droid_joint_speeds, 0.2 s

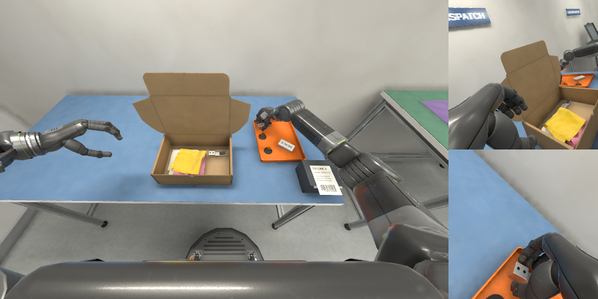R joints 57 31 -56 67 53 -47 14, 648 -191 826, 7 10 -99, 95 28 10, 33, tips 15 23 125, 21 71 126, 4 71 125, -13 71 122, -28 73 109. L joints 76 103 -87 113 -19 40 117, 364 342 1021, 16 -57 -81, -74 47 -48, 44, tips 15 -17 124, 21 -76 125, 4 -76 125, -13 -76 122, -28 -78 110. Torso joints 298. Base. Head 0 52. Camera 84 2 1379, 59 0 -81, 0 -100 0

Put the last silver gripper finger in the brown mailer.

[0.00, -0.01, 0.00, -0.01, 0.00, 0.00, 0.00, 0.65, 0.000, 0.000, 0.000, 0.000, 0.000, 0.000, 0.000, 0.000, 0.000, 0.005, 0.001, -0.001, 0.000, 0.000, 0.000, 0.00, 0.00, 0.00, 0.00, 0.00, 0.00, 0.00, 0.54, 0.000, 0.000, 0.000, 0.000, 0.000, 0.000, 0.000, 0.000, 0.000, 0.000, 0.000, 0.000, 0.000, 0.000, 0.000, 0.000, 0.000, 0.000, 0.00, 0.00, 0.00]
